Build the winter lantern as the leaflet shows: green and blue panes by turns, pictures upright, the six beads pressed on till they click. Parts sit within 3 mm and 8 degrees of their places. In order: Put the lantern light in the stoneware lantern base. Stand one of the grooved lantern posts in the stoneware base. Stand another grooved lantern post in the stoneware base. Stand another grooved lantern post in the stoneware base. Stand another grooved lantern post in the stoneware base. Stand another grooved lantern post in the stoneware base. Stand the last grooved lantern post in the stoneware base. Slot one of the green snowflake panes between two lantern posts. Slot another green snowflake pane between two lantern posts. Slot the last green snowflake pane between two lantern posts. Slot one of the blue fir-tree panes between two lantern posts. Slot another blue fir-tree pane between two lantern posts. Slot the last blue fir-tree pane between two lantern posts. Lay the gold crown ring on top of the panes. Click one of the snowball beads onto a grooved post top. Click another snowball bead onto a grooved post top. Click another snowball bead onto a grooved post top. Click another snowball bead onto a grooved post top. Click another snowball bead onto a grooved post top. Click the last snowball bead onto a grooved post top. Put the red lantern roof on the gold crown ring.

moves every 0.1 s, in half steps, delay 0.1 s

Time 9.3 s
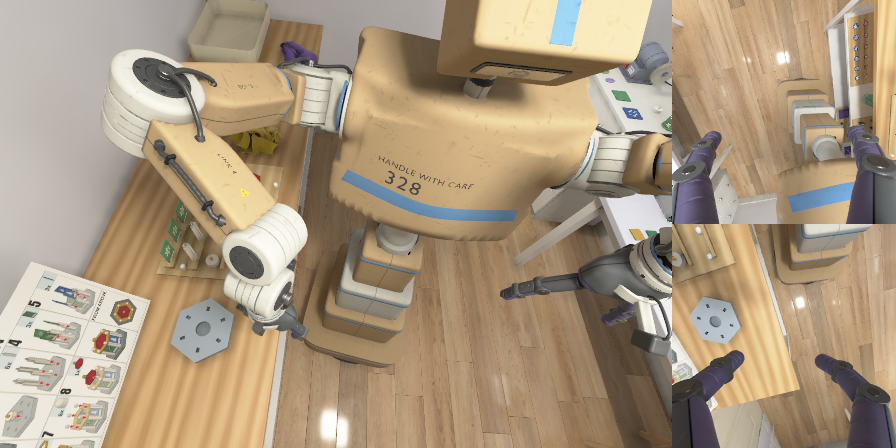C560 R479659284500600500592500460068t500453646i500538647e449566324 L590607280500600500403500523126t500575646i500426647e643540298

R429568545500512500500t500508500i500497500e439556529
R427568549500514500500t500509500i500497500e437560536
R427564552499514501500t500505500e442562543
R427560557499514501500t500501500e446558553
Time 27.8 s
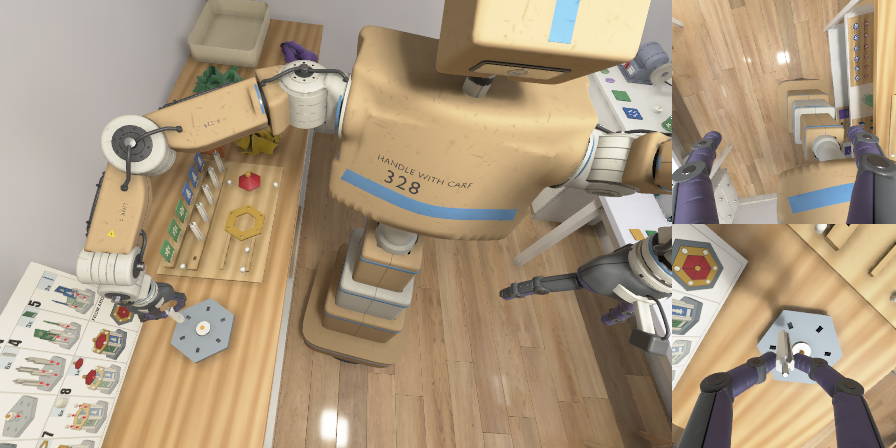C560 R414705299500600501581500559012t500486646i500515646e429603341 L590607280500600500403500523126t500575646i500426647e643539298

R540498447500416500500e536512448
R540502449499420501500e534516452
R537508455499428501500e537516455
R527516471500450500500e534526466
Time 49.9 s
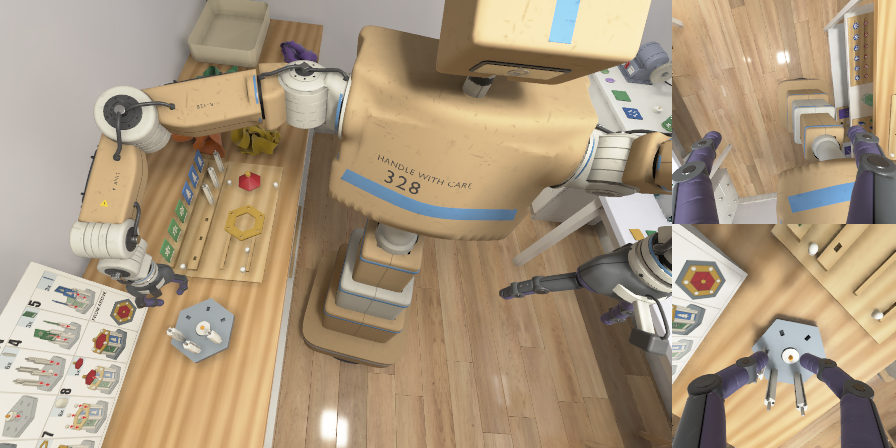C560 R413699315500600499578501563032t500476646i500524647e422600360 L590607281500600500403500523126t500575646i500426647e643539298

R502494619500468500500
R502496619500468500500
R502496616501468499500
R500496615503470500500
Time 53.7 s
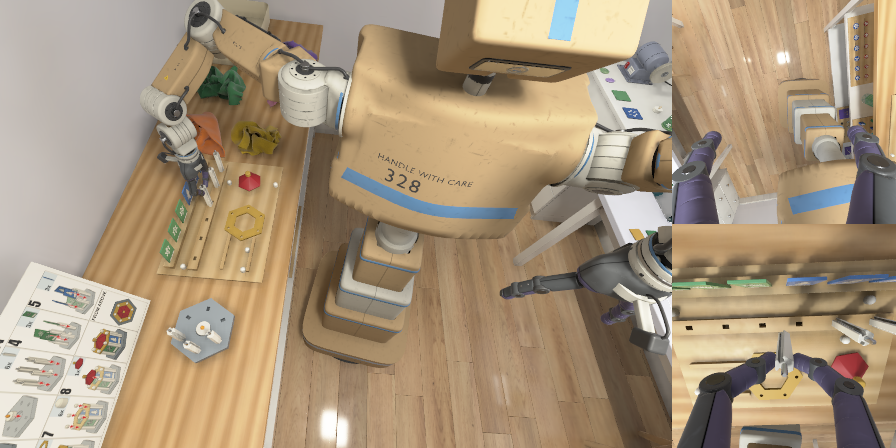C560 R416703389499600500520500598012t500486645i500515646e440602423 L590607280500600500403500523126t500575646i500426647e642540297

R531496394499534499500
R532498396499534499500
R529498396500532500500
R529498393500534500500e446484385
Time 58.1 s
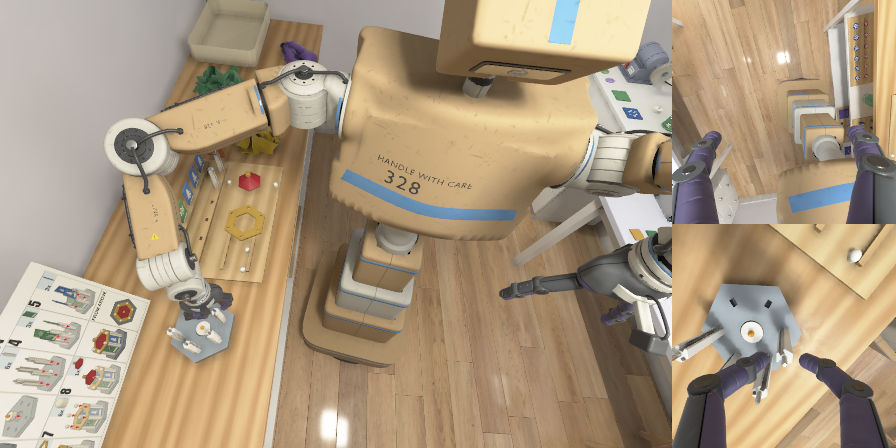C560 R438709303501600500589499545031t500476646i500524647e427605344 L590607280500600500403500523126t500575646i500426647e643539298

R488454562
R482468593
R479480613
R478490617
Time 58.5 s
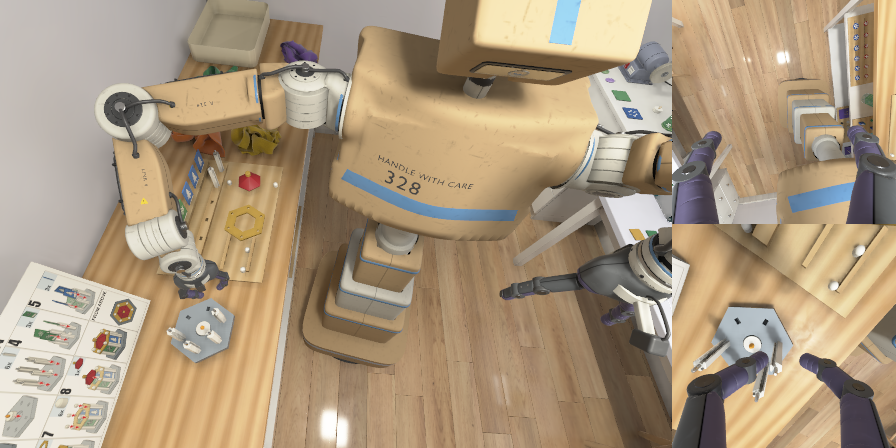C560 R435699319500600500589500545031t500476646i500524647e421600366 L590607280500600500403500523126t500575646i500426647e643539298

R476494619
R478496617
R479496616501502501500
R478498620e534502621
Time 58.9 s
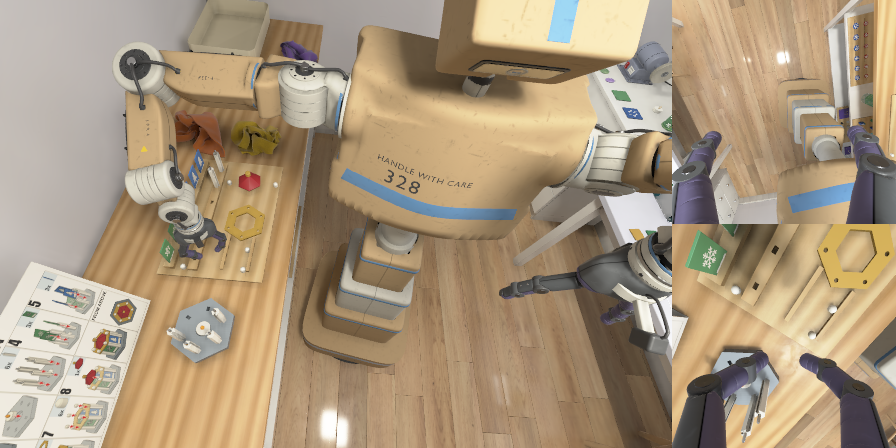C560 R429699345500600500589500545031t500476646i500524647e423600394 L590607280500600500403500523126t500575646i500426647e643540298

R478498617e544504614
R478496617e553498605
R476496619e558494594
R478496617
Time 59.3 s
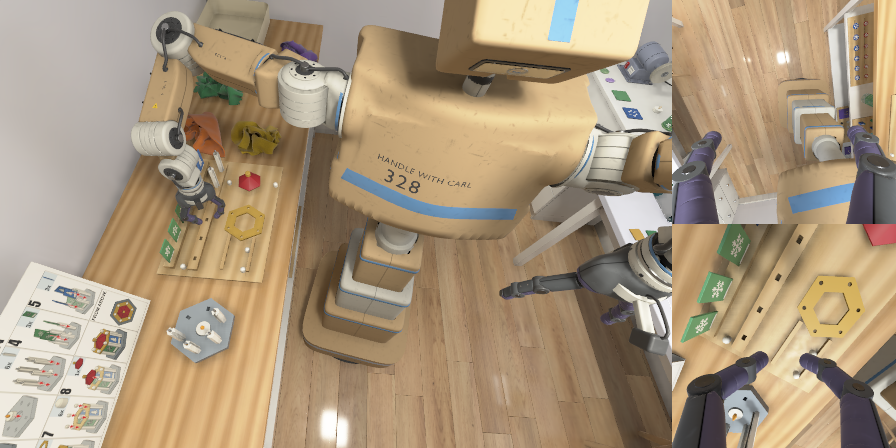C560 R424698368500600500589500545031t500476646i500524647e432600413 L590607280500600500403500523126t500575646i500426647e643540297

R478496620
R476498619
R475500620e552490547
R476506616
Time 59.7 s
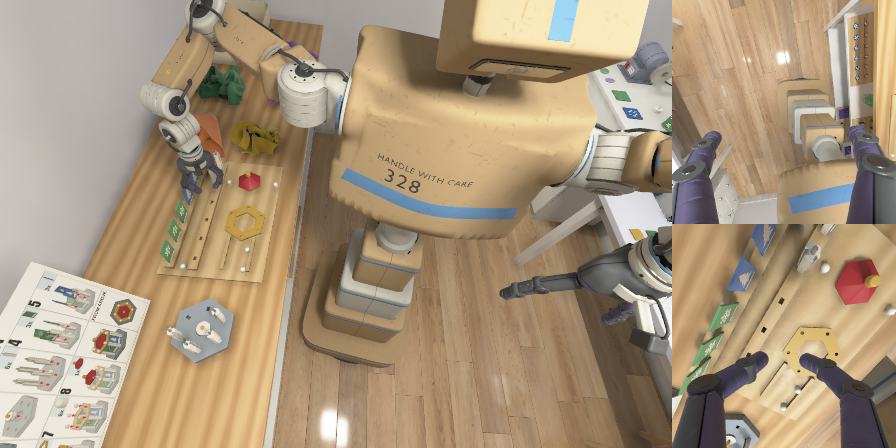C560 R419698394500600500590499545031t500476646i500524647e445596428 L590607280500600500403500523126t500575646i500426647e642540297

R481518603
R485528585
R492538549
R497546520
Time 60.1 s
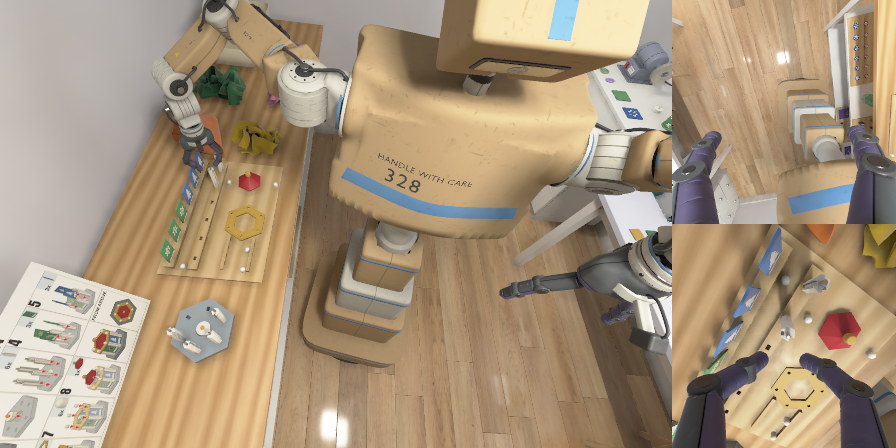C560 R414703416501600500589499545031t500476646i500524647e451597434 L590607281500600500403500523126t500575646i500426647e642540297

R500544506
R503536500e499534496
R503518500499502501500e503524500
R503504500e499506499
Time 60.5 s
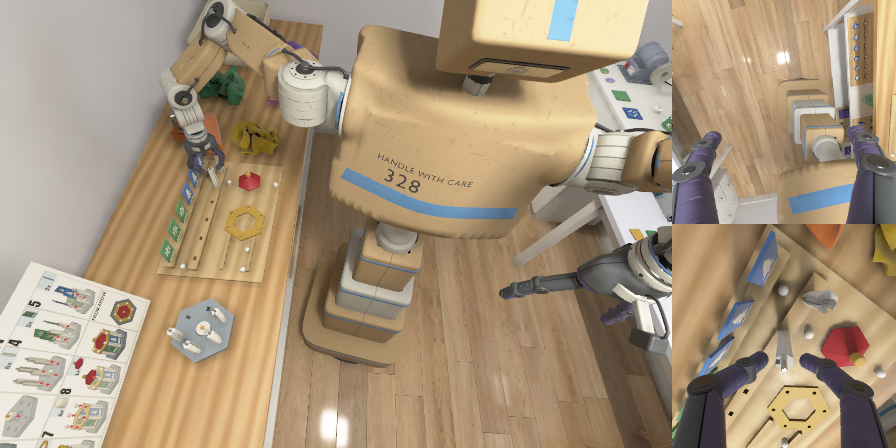C560 R414713419500600500590500544031t500476646i500524647e450605432 L590607280500600500403500523126t500575646i500426647e642540297

Re499498499
hold
Rt500504500i500495500
hold
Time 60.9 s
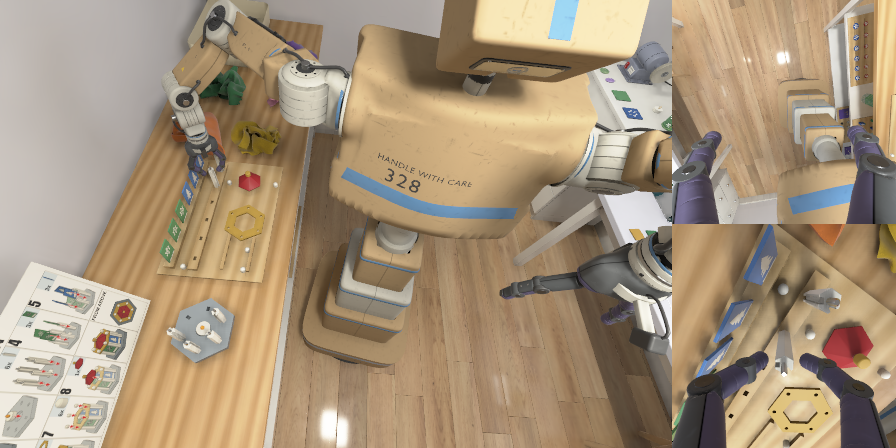C560 R414714419500600500590500544031t500476646i500524647e450604432 L590607280500600500403500523126t500575646i500426647e642540297

Rt500504500i500495500
Rt500504501i500495500
Rt500504501i500495500
Rt500504500i500495500
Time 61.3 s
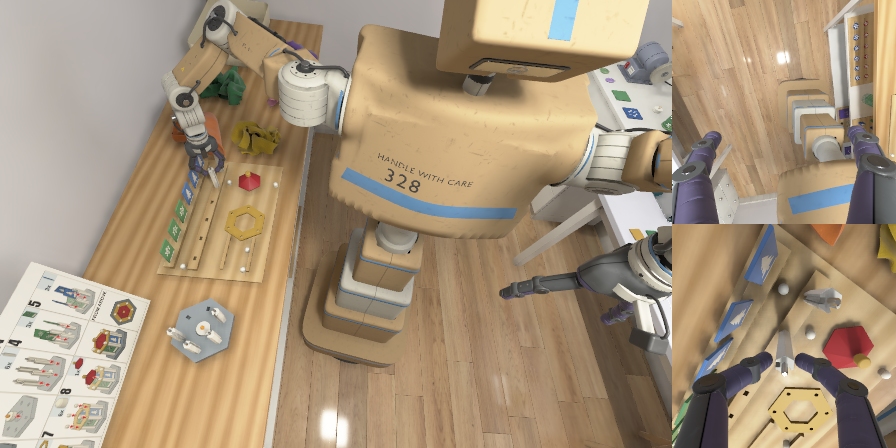C560 R414714419500600500590500544019t500481646i500517647e450604432 L590607280500600500403500523126t500575646i500426647e642540297

Rt500506500i500495500
Rt500502499i500498499
Rt500506497i500490496
Rt500511495i500482492
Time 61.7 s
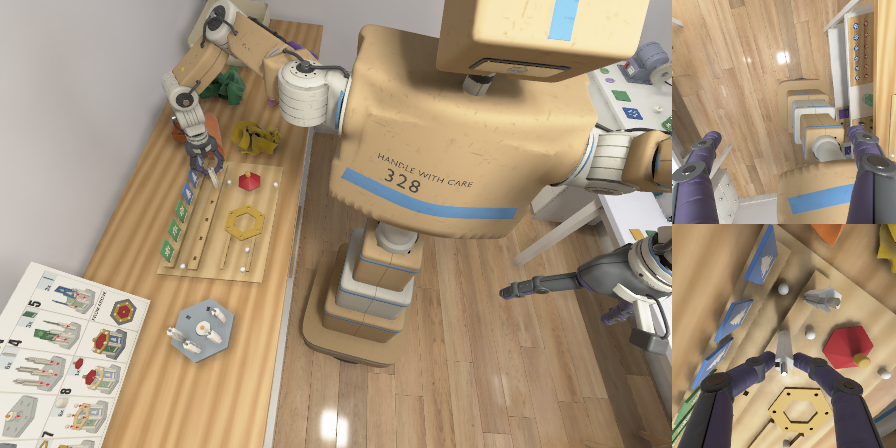C560 R414713419500600500590500544015t500484647i500516647e450604432 L590607280500600500403500523126t500575646i500426647e642540297

R503494500t500514494i500479490
R503476500
R501458493500498500500t500514494
R505454468500490500500i500480491
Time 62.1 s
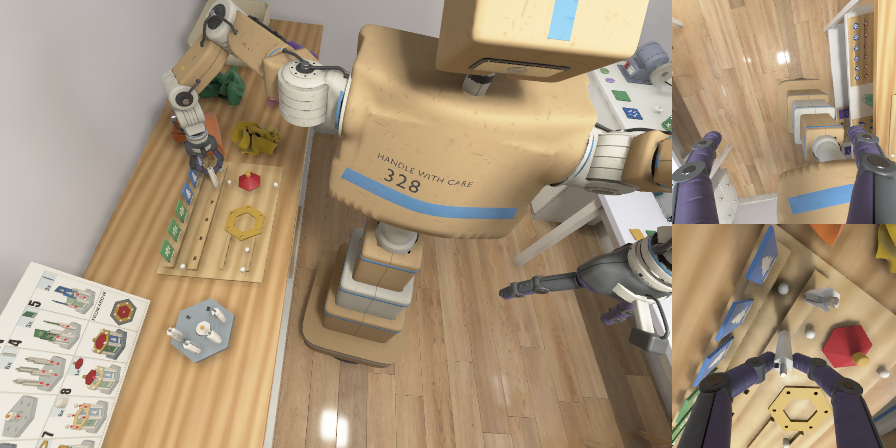C560 R414712419500600500590500544012t500485646i500514646e450603433 L590607280500600500403500523126t500575646i500426647e642540297

R503460438500482500500
R502474408500476500500e468498476
R501486387500472500500e452508460
R501492378500468500500e444510446
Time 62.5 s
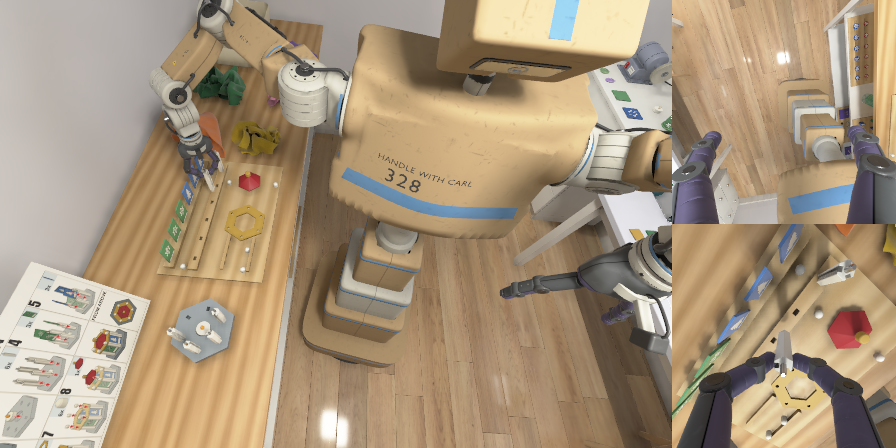C560 R414704406500600500584500555012t500485646i500514646e447598430 L590607281500600500403500523126t500575646i500426647e642540297

R504496381500468500500e440514433
R504498378500468500500e437510422
R504498378499468499500e441508415
R504498378499466499500e446508405
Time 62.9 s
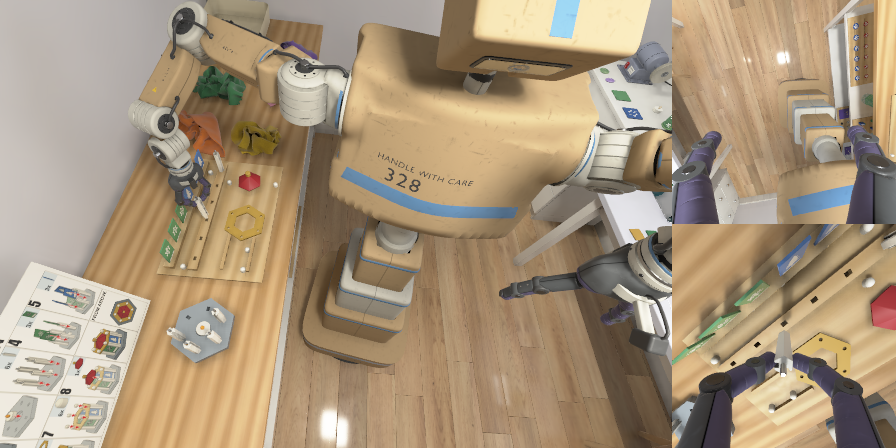C560 R414703379499600500568500573012t500485646i500514646e434600416 L590607280500600500403500523126t500575646i500426647e643539297

R503498380500468500500
R504500381500468500500
R504498381499468501500
R504498381499468501500
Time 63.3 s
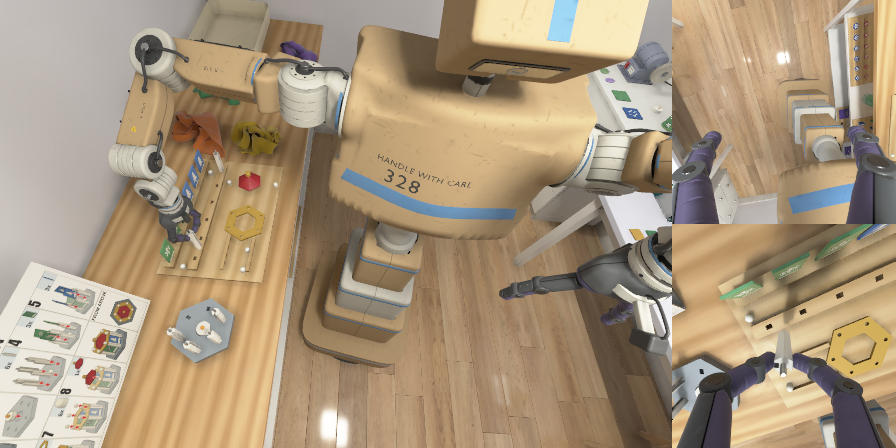C560 R414704351500600501547499588012t500485646i500514646e423601393 L590607280500600500403500523126t500575646i500426647e643540297

R504498381499468499500
R503500380499468499500
R504502381499468501500
R505506397499472501500
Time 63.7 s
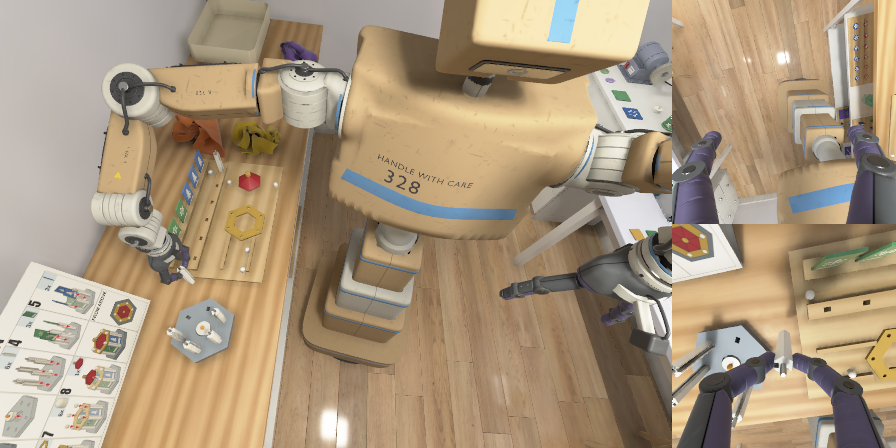C560 R414705324501600500524500597012t500485646i500514646e421601366 L590607280500600500403500523126t500575646i500426647e643540298

R504510412499478501500
R502516445499486501500
R503520475499492501500
R503512494
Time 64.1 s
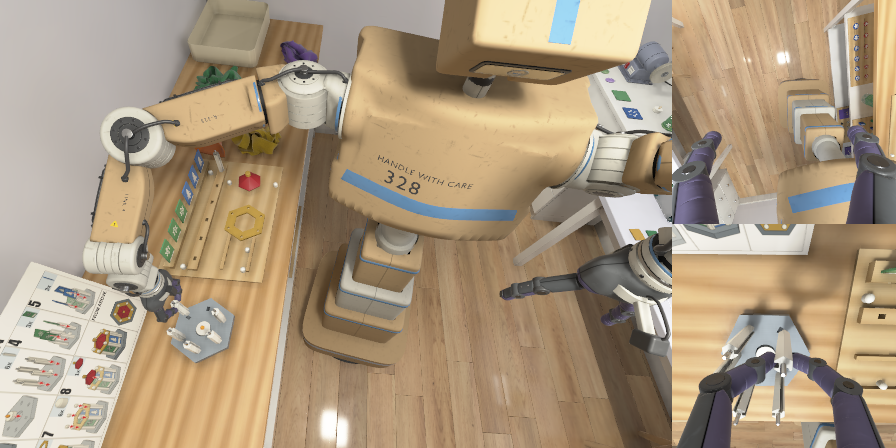C560 R414709304501600500507499600012t500485646i500514646e427605346 L590607280500600500403500523126t500575646i500426647e643539298

hold
R503496503499500501500
hold
R501496501
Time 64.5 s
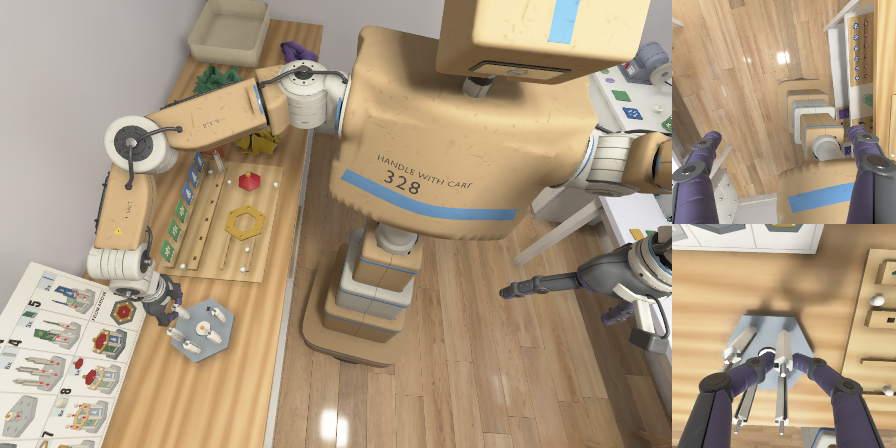C560 R414710304500600500506500600012t500485646i500514646e427606346 L590607280500600500403500523126t500575646i500426647e643539298

hold
R501498504
R501500504499502501500
R501502504
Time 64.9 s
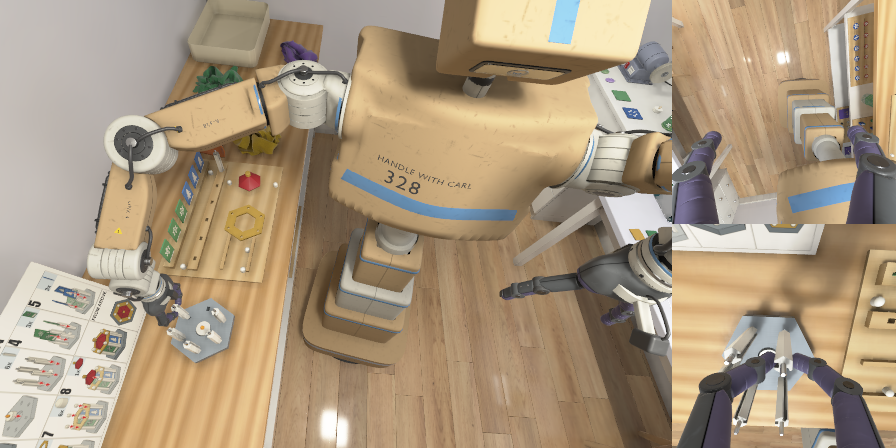C560 R414711304500600499507501600012t500485646i500514646e427606346 L590607280500600500403500523126t500575646i500426647e643539298

R503502503
R503504503
R503504503
R503506503
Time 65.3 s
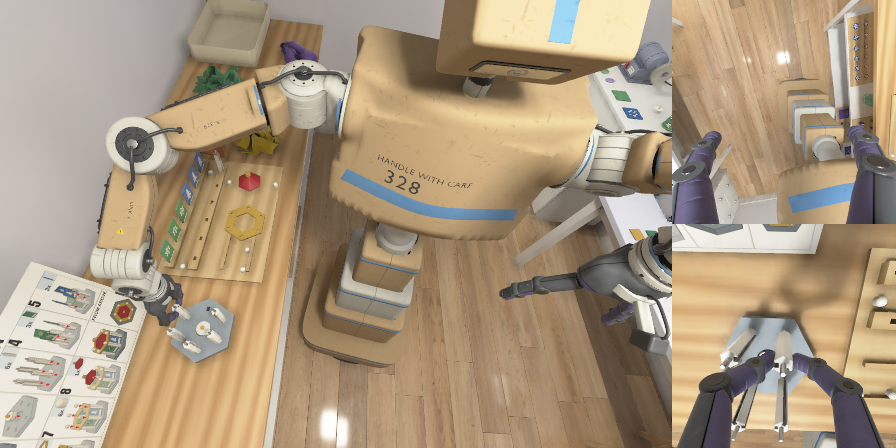C560 R414712304500600499507501600012t500485646i500514646e427607346 L590607280500600500403500523126t500575646i500426647e643539298

R503506500
R503506500
R503504503
R503500503
